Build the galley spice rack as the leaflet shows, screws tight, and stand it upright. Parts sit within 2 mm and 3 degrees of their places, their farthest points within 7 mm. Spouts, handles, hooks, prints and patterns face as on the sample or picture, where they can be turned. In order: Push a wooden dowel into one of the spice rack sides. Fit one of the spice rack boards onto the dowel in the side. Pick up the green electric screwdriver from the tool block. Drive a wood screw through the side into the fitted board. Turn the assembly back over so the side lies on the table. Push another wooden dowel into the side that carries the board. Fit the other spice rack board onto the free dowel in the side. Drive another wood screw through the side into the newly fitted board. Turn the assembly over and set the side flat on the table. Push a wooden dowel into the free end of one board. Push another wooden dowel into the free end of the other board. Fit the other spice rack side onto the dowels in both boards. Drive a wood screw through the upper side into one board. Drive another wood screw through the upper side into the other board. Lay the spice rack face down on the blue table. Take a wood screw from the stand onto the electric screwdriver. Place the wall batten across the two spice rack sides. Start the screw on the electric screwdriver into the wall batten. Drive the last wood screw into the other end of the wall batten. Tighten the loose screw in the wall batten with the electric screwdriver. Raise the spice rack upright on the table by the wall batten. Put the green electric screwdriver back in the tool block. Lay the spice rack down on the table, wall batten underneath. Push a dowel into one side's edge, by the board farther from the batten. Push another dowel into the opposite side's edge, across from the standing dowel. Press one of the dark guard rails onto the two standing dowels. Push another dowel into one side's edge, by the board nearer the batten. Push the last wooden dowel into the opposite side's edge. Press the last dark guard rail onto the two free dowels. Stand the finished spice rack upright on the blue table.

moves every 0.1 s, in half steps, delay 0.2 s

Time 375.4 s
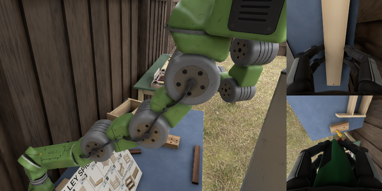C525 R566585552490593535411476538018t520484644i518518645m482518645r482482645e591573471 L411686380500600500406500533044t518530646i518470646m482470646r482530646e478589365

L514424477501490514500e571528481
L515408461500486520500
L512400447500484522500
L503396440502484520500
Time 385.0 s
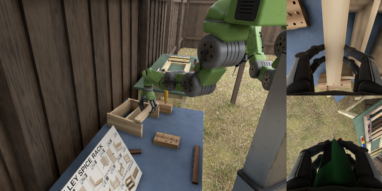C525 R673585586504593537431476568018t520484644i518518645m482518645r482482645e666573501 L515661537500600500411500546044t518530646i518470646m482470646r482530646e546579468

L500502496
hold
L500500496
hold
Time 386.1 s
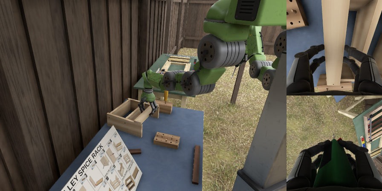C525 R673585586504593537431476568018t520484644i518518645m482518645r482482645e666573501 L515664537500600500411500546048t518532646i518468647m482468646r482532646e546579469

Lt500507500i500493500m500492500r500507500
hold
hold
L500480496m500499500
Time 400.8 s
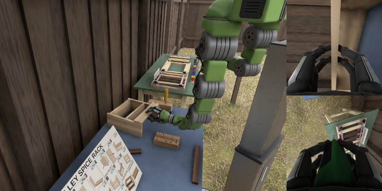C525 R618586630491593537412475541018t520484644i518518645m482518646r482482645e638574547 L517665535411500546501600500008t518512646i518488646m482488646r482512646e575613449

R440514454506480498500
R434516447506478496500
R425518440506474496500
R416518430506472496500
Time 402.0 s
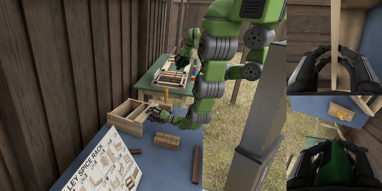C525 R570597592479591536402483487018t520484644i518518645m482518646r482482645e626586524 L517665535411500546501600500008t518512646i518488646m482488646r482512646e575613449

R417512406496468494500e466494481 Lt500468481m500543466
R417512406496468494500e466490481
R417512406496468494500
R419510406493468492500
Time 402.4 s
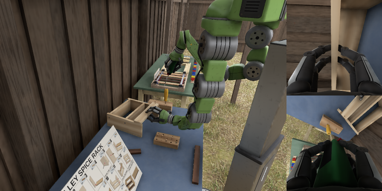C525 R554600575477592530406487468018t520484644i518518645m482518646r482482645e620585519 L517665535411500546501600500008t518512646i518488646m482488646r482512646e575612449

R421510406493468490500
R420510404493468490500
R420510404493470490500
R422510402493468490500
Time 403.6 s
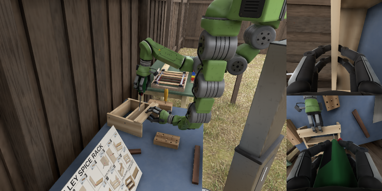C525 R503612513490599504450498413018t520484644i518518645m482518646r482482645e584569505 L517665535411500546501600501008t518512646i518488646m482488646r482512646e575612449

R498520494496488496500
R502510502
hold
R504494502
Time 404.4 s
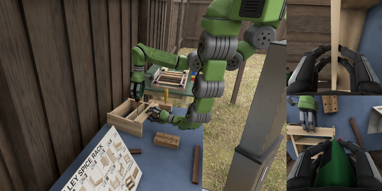C525 R499618507497600499464498407018t520484644i518518645m482518646r482482645e578564504 L517665535411500546501600501008t518512646i518488646m482488646r482512646e575612449

hold
L504500500
R504496500t498529483i501458472m501459476r501540477 L504502500
L502506500
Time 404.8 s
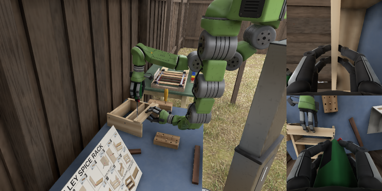C525 R499618507497600499464498407018t520484644i518518645m482518646r482482645e578564504 L517665535412501547501600499008t518512646i518488646m482488646r482512646e575612449

L502510500
L502510500
L504512498500500500500t500469482i500545466m500544466r500457468
L504514498
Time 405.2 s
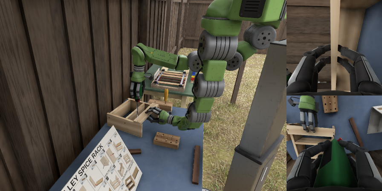C525 R499618507497600499464498407018t520484644i518518645m482518646r482482645e578564504 L517666535412501547500600499008t518511646i518487646m482488646r482511645e575612450

L502514498
hold
Lt500472483i500546465r500459469
hold
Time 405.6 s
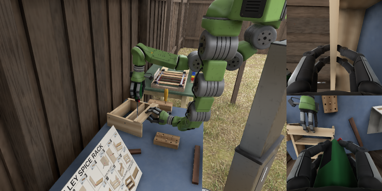C525 R499618506497600499464498407018t520484644i518518645m482518646r482482645e578564504 L517666536412500547500600500008t518510645i518486646m482486646r482510645e575612452

hold
L502502496
L500494496500500500500
L500494496
L502494498t500471483i500546464m500546465
L506494500500500500500
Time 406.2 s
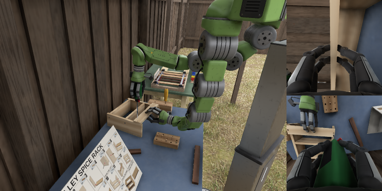C525 R499618507497600499464498407018t520484644i518518645m482518646r482482645e578564504 L516666535412500547500600500008t518510646i518487646m482487646r482510645e575612451

L510494501500500498500
hold
hold
L502504502
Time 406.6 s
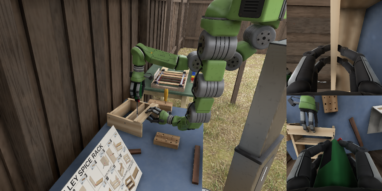C525 R499618507497600499464498407018t520484644i518518645m482518646r482482645e578564504 L517666535412501547501600500008t518511646i518487646m482487646r482511645e575612450

L502508502
L502508500
L504512498
L504514498
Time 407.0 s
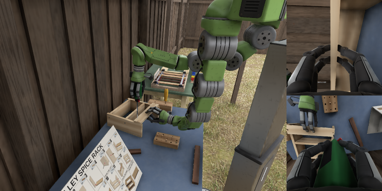C525 R499618507497600499464498407018t520484644i518518645m482518646r482482645e578564504 L517666536412501547501600500008t518511646i518487646m482487646r482510645e575612451

L502518496498500498500
hold
Lt500469479i500546467m500545467
hold
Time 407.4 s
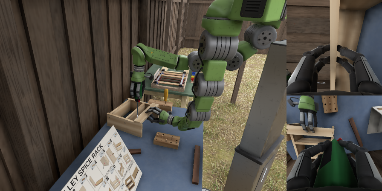C525 R499618506497600499464498407018t520484644i518518645m482518646r482482645e578564504 L517666536412500547500600500008t518510646i518486646m482486646r482510645e575612453

hold
R506506504 L504514496
R508514503500500502500
R508518503
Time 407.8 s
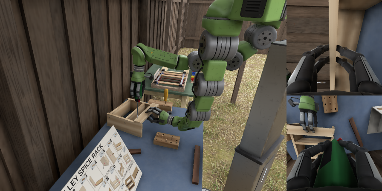C525 R499618507497600499464498407018t520484644i518518645m482518646r482482645e578564504 L517667536412500547500600500008t518508645i518485646m482485646r482509645e575612453

R506518504
R504518504
R502516502
R502508500
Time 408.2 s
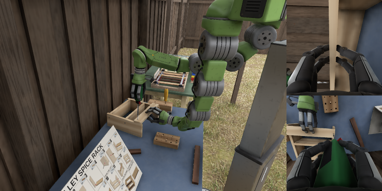C525 R500622507496600499464498407018t520484644i518518645m482518646r482482645e579568504 L517667536411500547500600500008t518508645i518485646m482485646r482508645e575612454

hold
hold
hold
hold
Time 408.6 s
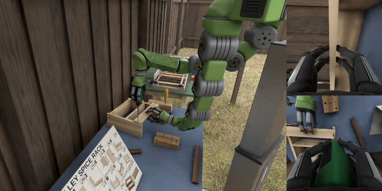C525 R500625507496600499464498407018t520484644i518518645m482518646r482482645e580569504 L517667536411500546500600500008t518508645i518485646m482485646r482508645e575612453

hold
R504496506
R505494508
hold
hold
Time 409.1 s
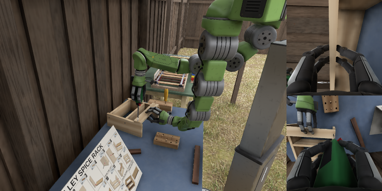C525 R501625508496600499464498407018t520484644i518518645m482518646r482482645e580569504 L517667536411500547500600500008t518508645i518485646m482485646r482508645e575612454

hold
R500510498502500500500
R500520496
R502520496
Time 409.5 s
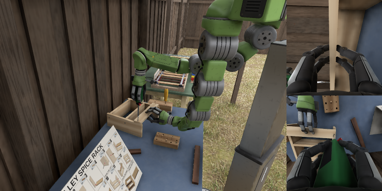C525 R501625508496600499464498407018t520484644i518518645m482518646r482482645e580569504 L517667536411500546500600500008t518508645i518485646m482485646r482508645e575612453

R502512500
R504516502
R502512502
R504514502
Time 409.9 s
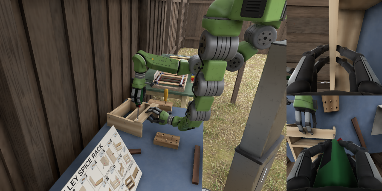C525 R500628507496600500464498407018t520484644i518518645m482518646r482482645e580570504 L517667536411500546500600500008t518509645i518485646m482485646r482509645e575612454

hold
R504516504
R504518504
hold
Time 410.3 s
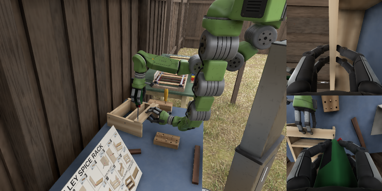C525 R500628507496600500464498407018t520484644i518518645m482518646r482482645e579569504 L517667536411500546500600500008t518509645i518485646m482485646r482509645e575612454

R504520504
R504520504
R504522504
hold
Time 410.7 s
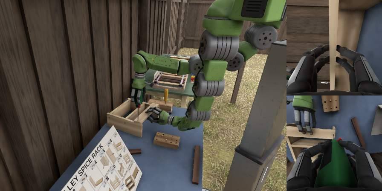C525 R500628507496600499464498407018t520484644i518518645m482518646r482482645e579569504 L517667536411500546500600500008t518509645i518485646m482485646r482509645e575612454

R504522502
R504524502
hold
R506524504t499528485i500459475m500458473r500541475
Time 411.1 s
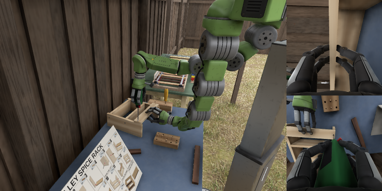C525 R500628507496600499464498407018t520484644i518518645m482518646r482482645e579569504 L517667536411500546500600500008t518509645i518485646m482485646r482509645e575612454

hold
R504524504
R504524504
hold
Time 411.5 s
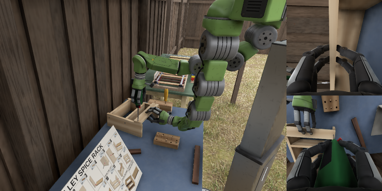C525 R500629507496600500465498406017t520484644i518518645m482518645r482482645e579570504 L517667536411500546500600500008t518509645i518485646m482485646r482509645e575612454

hold
hold
hold
hold
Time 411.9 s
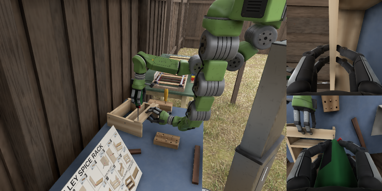C525 R500629507496600500465498406017t520484644i518518645m482518645r482482645e579570504 L517667536411500546500600500008t518509645i518485646m482485646r482509645e575612454

R504518502
R502514502500500500500
R502502502
R502486502
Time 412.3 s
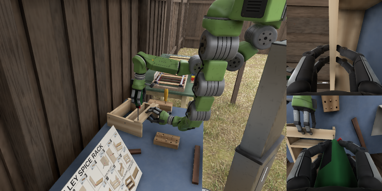C525 R500629507496600500465498406017t520484644i518518645m482518645r482482645e579570504 L517667536411500546500600500008t518509645i518485646m482485646r482509645e575612454

R502470502
R500460502
R502472500
hold
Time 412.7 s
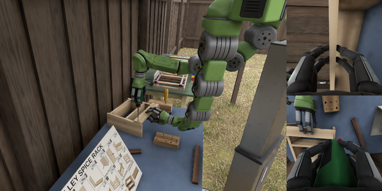C525 R500627507496600500465498406018t520484644i518518645m482518646r482482645e580570504 L517667536411500547500600500008t518508645i518485646m482485646r482508645e575612453

hold
hold
R502480502
R502462502
R500442502
